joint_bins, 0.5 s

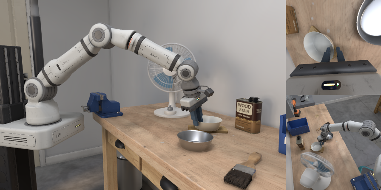R joints -1 50 68 18 52 27, 778 66 53, 19 25 -95, -56 -77 -31, 20. Torso joints 490. Camera 799 -817 295, -28 95 -15, 96 28 -1

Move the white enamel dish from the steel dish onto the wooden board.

133 107 130 125 147 130 116 128
